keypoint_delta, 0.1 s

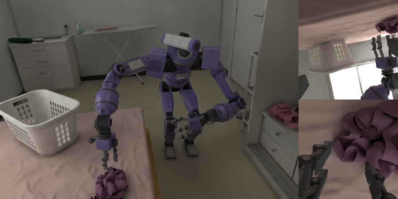R -284 839 979, -4 100 -7, -24 -7 -97, 66. L 101 788 1201, -96 26 -9, 9 0 -100, 128. Camera 1375, -3 43 90, 100 7 0

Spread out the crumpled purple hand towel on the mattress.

R500525499500500499499499499 L500500500
